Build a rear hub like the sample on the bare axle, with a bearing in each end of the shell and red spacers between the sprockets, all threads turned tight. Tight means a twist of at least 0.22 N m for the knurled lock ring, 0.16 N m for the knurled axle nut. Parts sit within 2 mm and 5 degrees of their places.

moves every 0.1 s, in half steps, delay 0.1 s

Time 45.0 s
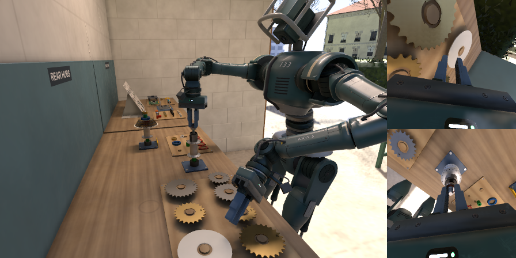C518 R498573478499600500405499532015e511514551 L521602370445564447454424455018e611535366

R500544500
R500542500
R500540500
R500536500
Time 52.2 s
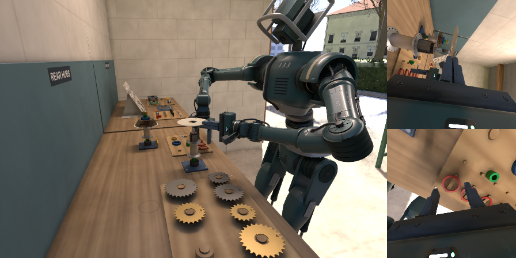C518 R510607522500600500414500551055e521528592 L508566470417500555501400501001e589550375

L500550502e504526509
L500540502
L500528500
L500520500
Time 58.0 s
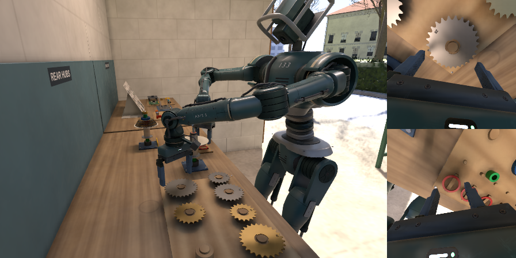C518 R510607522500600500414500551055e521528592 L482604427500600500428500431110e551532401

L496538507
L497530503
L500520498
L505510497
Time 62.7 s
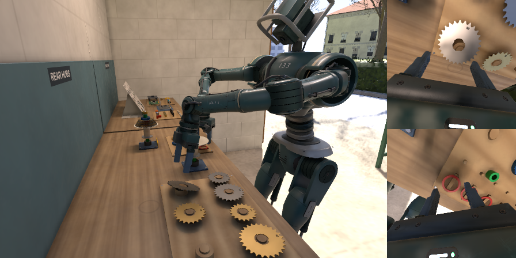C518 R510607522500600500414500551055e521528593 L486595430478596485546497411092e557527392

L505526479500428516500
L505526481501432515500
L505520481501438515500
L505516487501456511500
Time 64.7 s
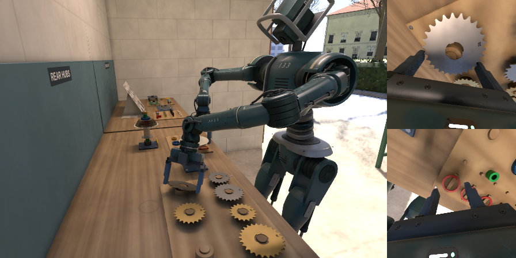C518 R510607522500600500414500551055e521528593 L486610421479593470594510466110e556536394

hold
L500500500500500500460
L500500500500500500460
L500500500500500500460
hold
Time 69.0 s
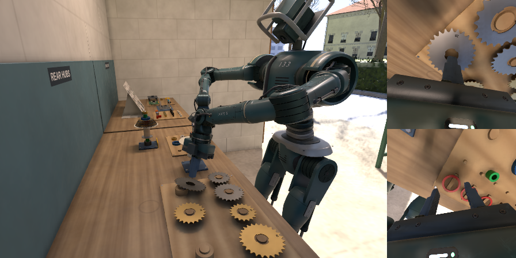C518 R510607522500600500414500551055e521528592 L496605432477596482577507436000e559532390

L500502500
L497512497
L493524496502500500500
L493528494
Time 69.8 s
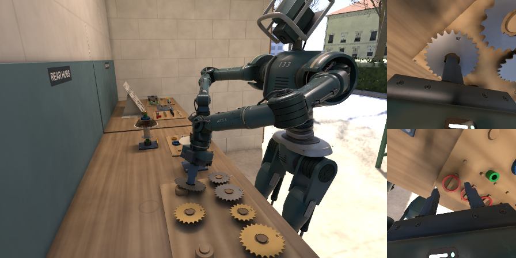C518 R510607522500600500414500551055e521528592 L494611431476596483577508436000e559535391

hold
L500500500
hold
hold
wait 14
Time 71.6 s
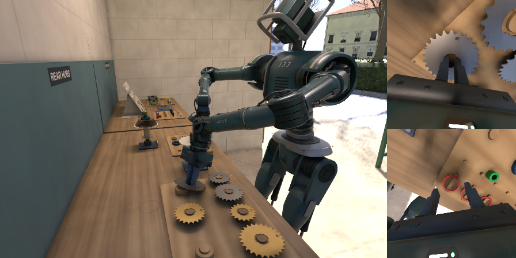C518 R510607522500600500414500551055e521528592 L494612431476596484576508436013e559536391

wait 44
L500498500
L498492500503508497500
L497484497504516491500
L495478495505524487500
L493474494505530487500
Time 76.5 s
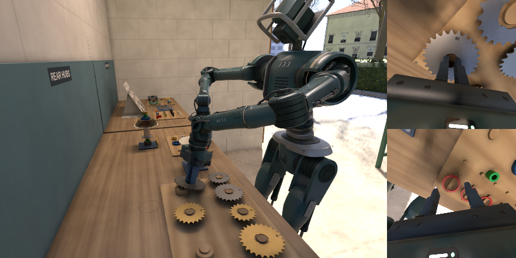C518 R510607522500600500414500551055e521528592 L494610431480597487571506430013e559535390

L491476494506532485500
L488482489504532484500
L483490485504532484500
L478496480506530485500e486494515
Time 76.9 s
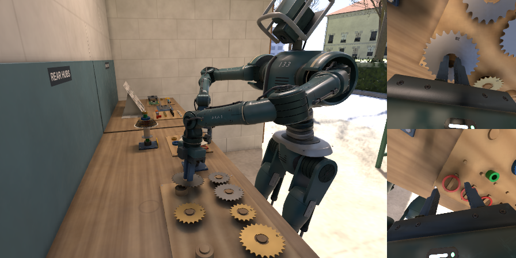C518 R510607522500600500414500551055e521528592 L492606429488599495554502416013e559533390

L477500478506530485500
L479502478505530487500
L485506484502522490500
L492512490501514494500
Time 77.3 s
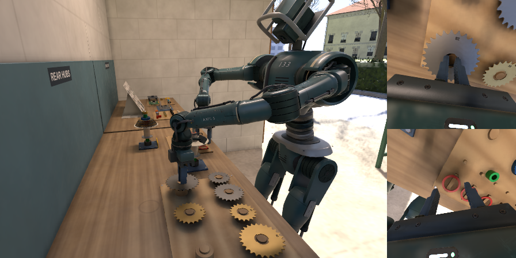C518 R510607522500600500414500551055e521528592 L487606424498600500535501406013e556533394

L495514495
L498514500
L500508500
hold
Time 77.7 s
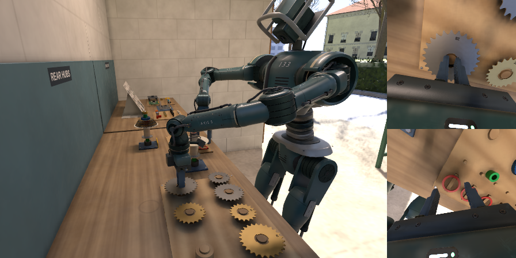C518 R510607522500600500414500551055e521528592 L486609424500600501531501405013e554535396

hold
L500500500
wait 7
L500500500499500498494
L500500500499500498494
L500500500500500500494
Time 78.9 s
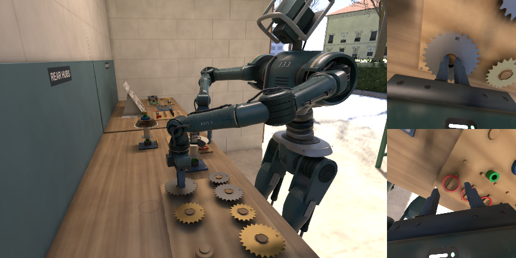C518 R510607522500600500414500551055e521528592 L486609424500600500531500405013e554535397

L500500500500500500495
hold
hold
L500500500
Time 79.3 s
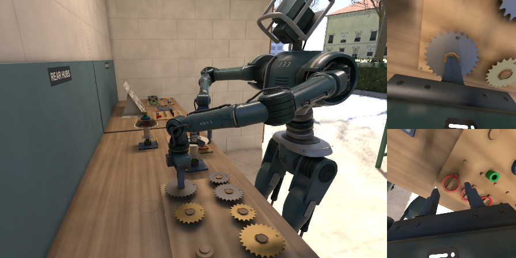C518 R510607522500600500414500551055e521528592 L486609424501600500531500405000e554535397

hold
hold
L500482500
L500464500500502500518
L500458498497508503500
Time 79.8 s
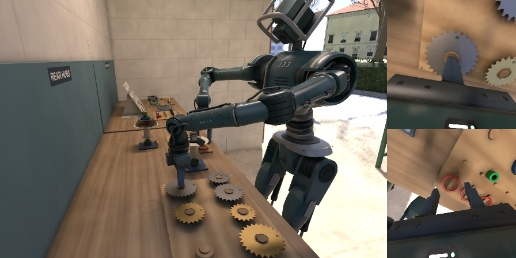C518 R510607522500600500414500551055e521528592 L486607424501600500531500405000e554534397

L505470495494518507500
L509484490490538514500
L512496486485554521500e532482461
L514498485481564526500e532480461
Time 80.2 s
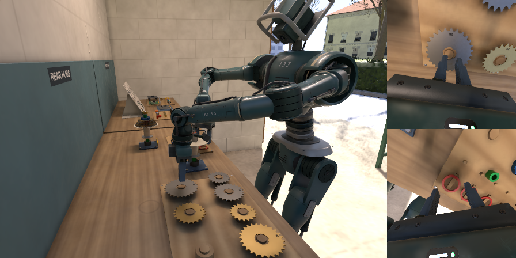C518 R510607522500600500414500551055e521528592 L488602422493600495512496401018e557531393

L514498485479568526500
L514498485479570526500
L514500487479568528500
L513498489481568528500
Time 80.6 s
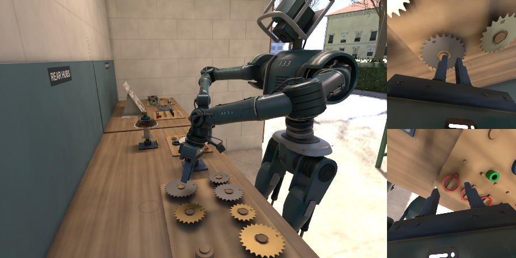C518 R510607522500600500414500551055e521527592 L490601419472596489471481406018e565527384

L515498489481568526500
L515496491479568526500e554496464
L516496492479568526500e553492468
L516496494479568528500e560494467
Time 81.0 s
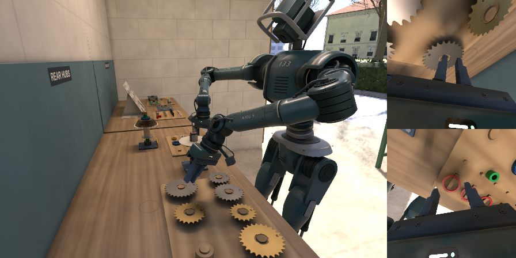C518 R510607522500600500414500551055e521527592 L493600417447585497433456440018e576527376

L516496494481568528500e556494473
L518496494481568526500e555494477
L518496494479568526500e548490481
L522498495479570528500e534478486
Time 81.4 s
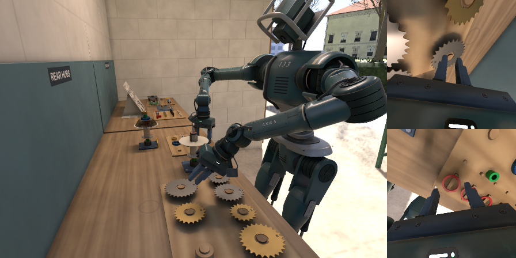C518 R510607522500600500414500551055e521528592 L497599416434574515425436484018e588526370

L519500497481568526500
L517506498484558523500
L513516497487544519500
L509528498491526510500
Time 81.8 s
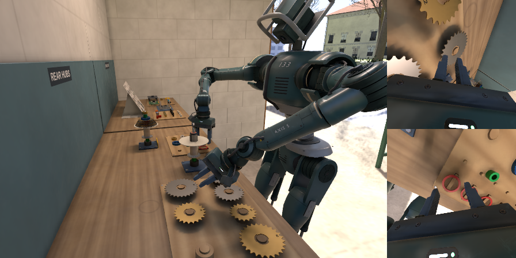C518 R510607522500600500414500551055e521528592 L501600415433565535440425526018e592519369

L505530497497512503500
L502520500
hold
hold
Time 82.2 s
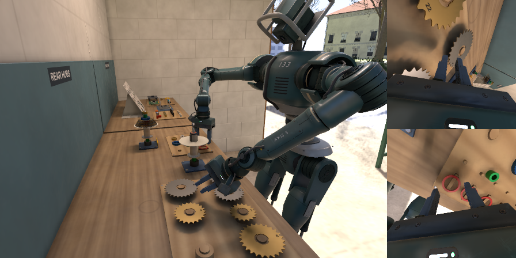C518 R510607522500600500414500551055e521528592 L502605414434564540445423532018e589519370

hold
L491508502498500501500
L484514506
L477522511
L474522512
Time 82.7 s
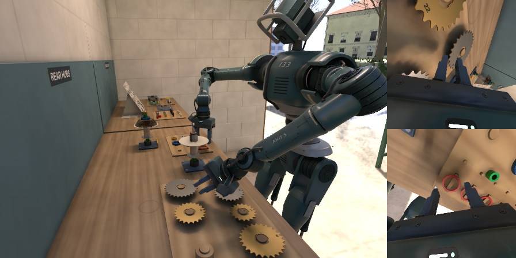C518 R510607522500600500414500551055e521528592 L500607415434564539445423533018e588522370

L477520511
L484512508
L493506504
L498504501
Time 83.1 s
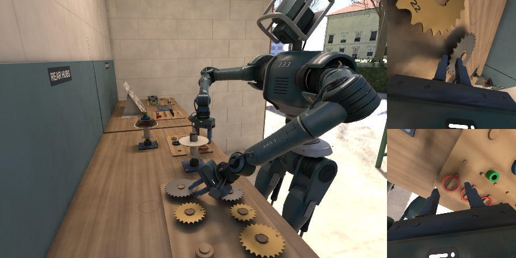C518 R510607522500600500414500551055e521528592 L496610417434564539445423533018e584526372

hold
hold
L500500500500500500482
hold
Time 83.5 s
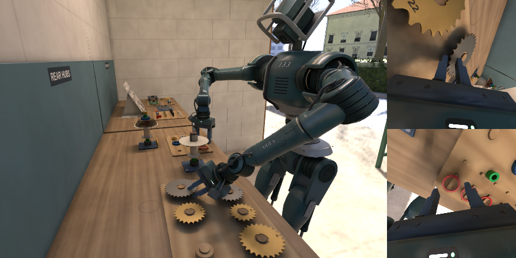C518 R510607522500600500414500551055e521528592 L495611417434564539445423533018e584526372

hold
hold
hold
hold
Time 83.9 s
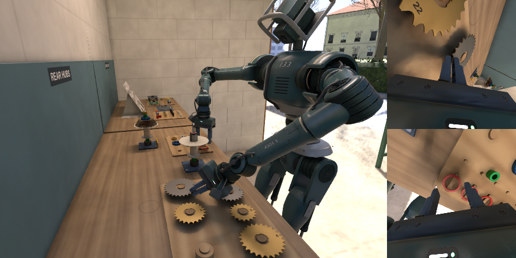C518 R511607522500600500414500551055e521528592 L496610417433564539446423533005e585526371

hold
hold
L498502500500500500500
hold
L498502501
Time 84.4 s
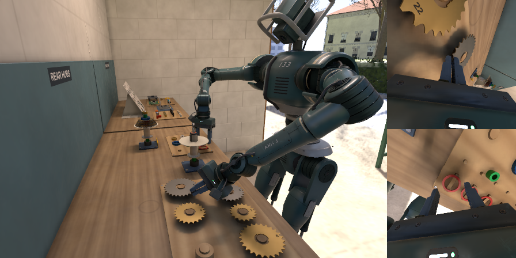C518 R511607522500600500414500551055e521528592 L496610416433563539446423533004e585526371

hold
L500500500500500500500
hold
hold
hold
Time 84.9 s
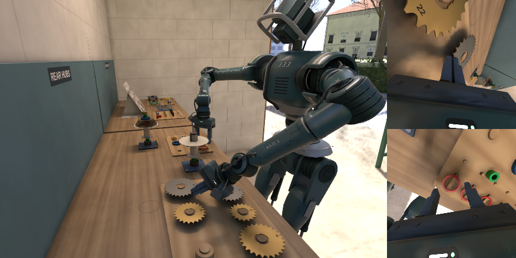C518 R511607522500600500414500551055e521528592 L497610416433564539446423533000e586526371

hold
hold
L498500500500500500518
hold
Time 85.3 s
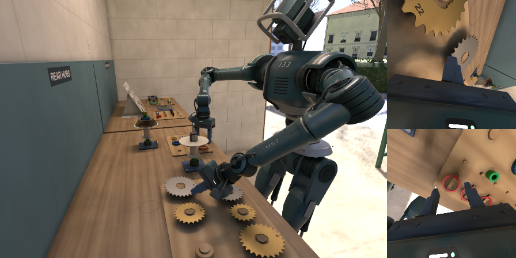C518 R510607522500600500414500551055e521528592 L496610416433563539446423533000e586526371

hold
L500502500
hold
L494502507
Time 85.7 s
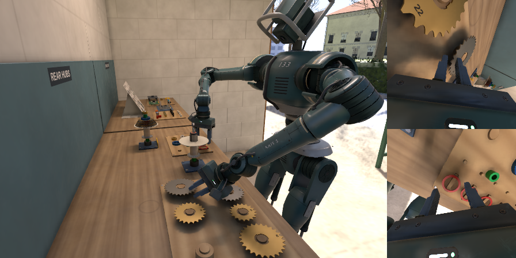C518 R510607522500600500414500551055e521528592 L496610416433563539446423533018e585526371

L484504513500500498500
L482500516502500500500
L483494512504500507500
L488488507508500516500
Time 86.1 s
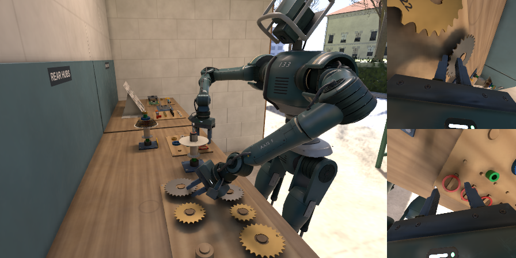C518 R510607522500600500414500551055e521528592 L494610419434563540446423533018e583527372

L486482507511500521500
L488484505512500519500
L491486504510500517500
L496490501
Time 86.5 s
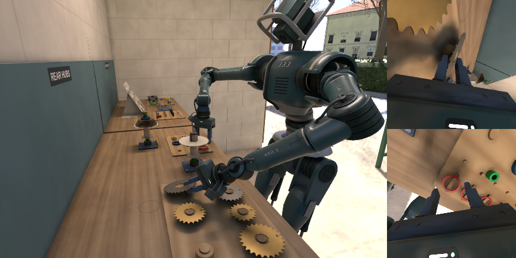C518 R510607522500600500414500551055e521528592 L491608420426552544456414527018e588536371

L498496500503500505500
hold
hold
L501500502493504502500
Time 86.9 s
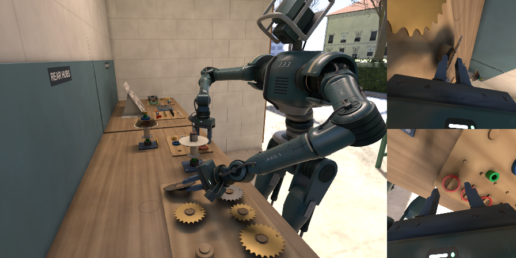C518 R510607522500600500414500551055e521528592 L490606420424547545460412524018e590539371

L503500505488506507500
L504498507487508509500
L505500505488508507500
hold
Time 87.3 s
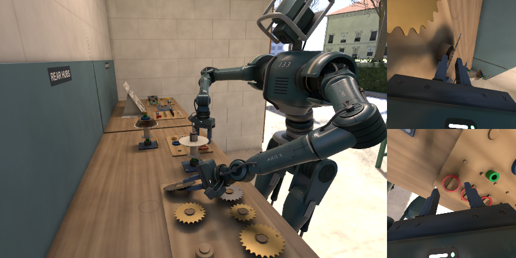C518 R510607522500600500414500551055e521528592 L491606421424546545465412531018e592540371

hold
hold
L500500500500500500482
hold
hold
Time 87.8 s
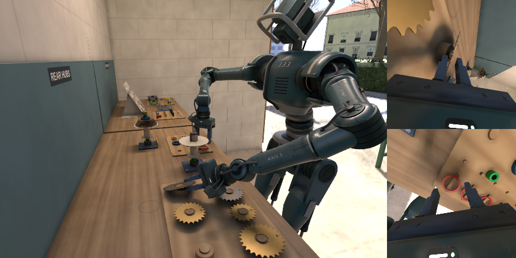C518 R510607522500600500414500551055e521528592 L491606421424547545467412535017e592540371

hold
hold
hold
hold
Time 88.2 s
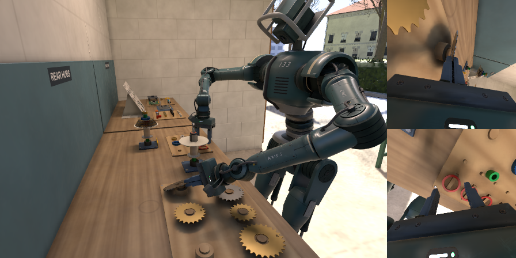C518 R510607522500600500414500551055e521528592 L491605422423545546469411534002e592541371

hold
L502498499501498502500
L500484500507498512500
L497466503513500524500
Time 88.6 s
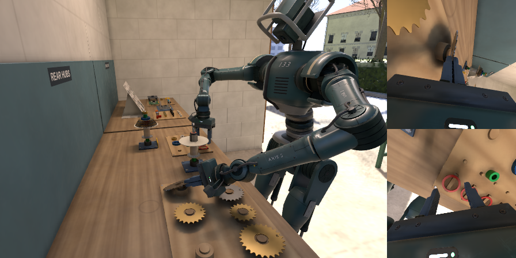C518 R510607522500600500414500551055e521528592 L491605422422543546469411533002e593542371

L495456505517502531500
L493454504519500532500
L488448505517500529500
L484432508512500519500
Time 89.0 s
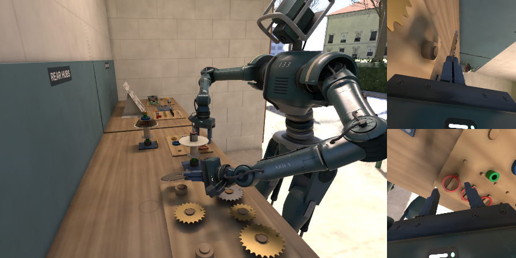C518 R510607522500600500414500551055e521528592 L490598422417526549484404524002e599549372

L483414512506500510500
L487398509503500505500
L498394508
L507402520504500501500
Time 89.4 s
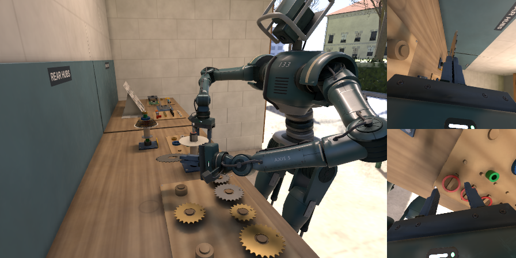C518 R510607522500600500414500551055e521528592 L487580424414512550496402517002e600547371

L515416541506502501500
L523446565506504501500
L529474581508504502500
L533490591510504502500
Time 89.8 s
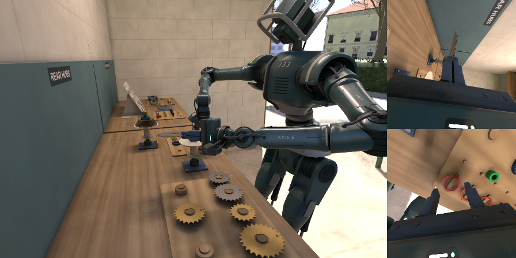C518 R510607522500600500414500551055e521528592 L490563432415510552497401515002e603546370

L536494596511504505500
L537494602511504505500
L538498602512502503500e511608581
L536498596512502503500e510596583
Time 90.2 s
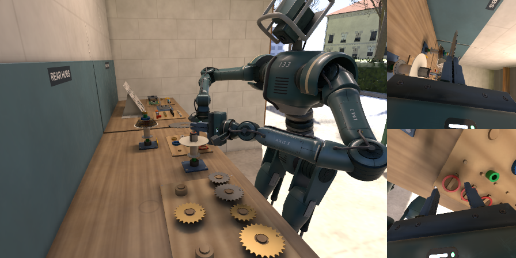C518 R510607522500600500414500551055e521528592 L497562452416505554499400508002e605567380

L534498587510504502500e509576579
L525502564507504504500e506550557
L516512537e508528533
L506516516e507512514
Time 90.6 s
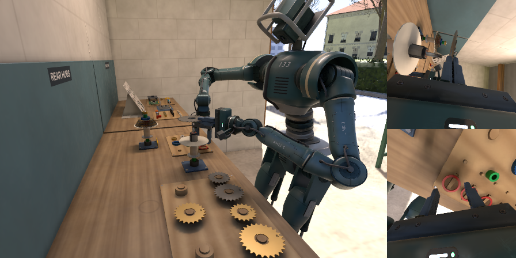C518 R510607522500600500414500551055e521528592 L504562470417500556500400501002e607584396

L501508504e503502505
Le500498500
L500500500
hold
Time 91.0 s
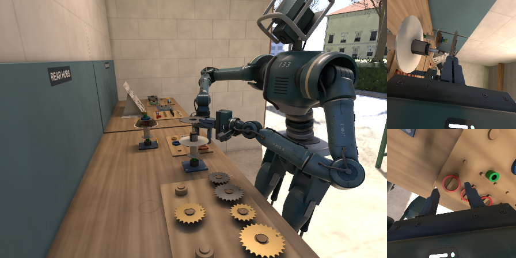C518 R510607522500600500414500551055e521528592 L504564472417500556501400501002e608585398

L502506499502498500500
L505516497502494499500
L503532497
L502550499500496500500
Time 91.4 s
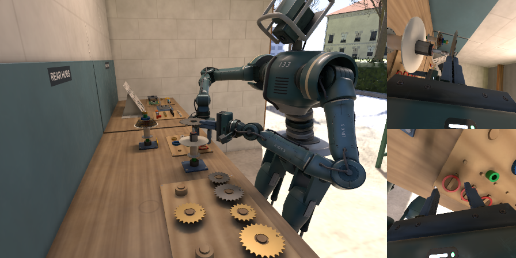C518 R510607522500600500414500551055e521528592 L505567471416500554500400500002e610587399

L500554498
L500540500
L500522500
L500510500
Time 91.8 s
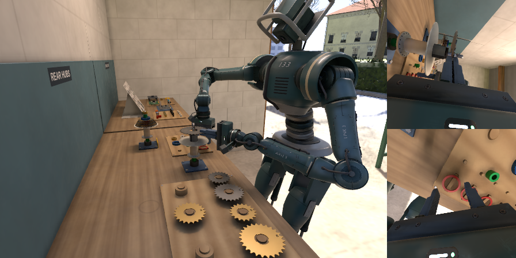C518 R510607522500600500414500551055e521528592 L505576471415500553500400500002e614588401

hold
hold
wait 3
L498496500
hold
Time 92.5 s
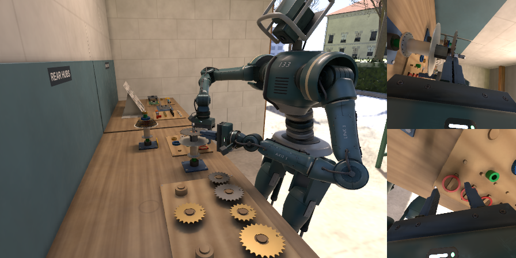C518 R510607522500600500414500551055e521528592 L505577471415500553500400500002e614588401

L500498500
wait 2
L500500500
R500502500 L502504500503502503500
R500506500 L502508499505502505500
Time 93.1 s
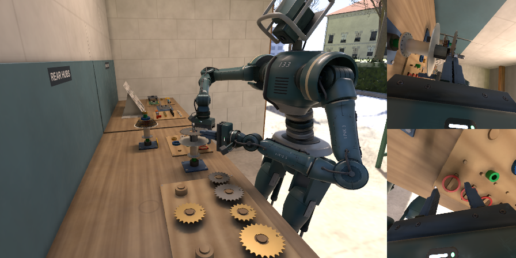C518 R510607522500600500414500551055e521528592 L505576471415500553500400500002e614588401

R500508500 L503510497505502505500
R500510500 L502508499503500503500
R500510498 L500506500
R502510499 L496506499
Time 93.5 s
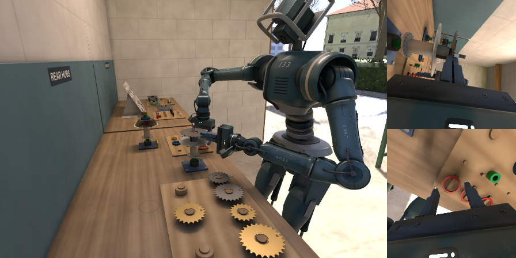C518 R510609522500600500414500551055e521528592 L505578471416496554503400497002e615588401

R500510500 L494506499
R500510500 L495506503
R500510500 L499506504
R500512500 L501508502
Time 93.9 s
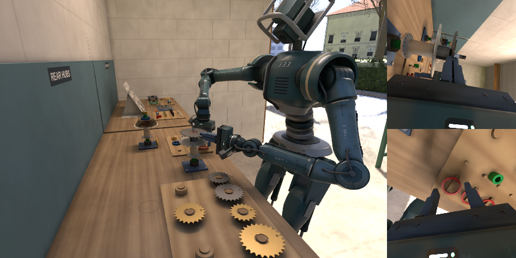C518 R511611522500600500414500551055e520530592 L505578471416494554504400496002e615588401

R500510500 L502502499
R500510500 L505506497
R500510500 L503506497
R500510500 L499506498
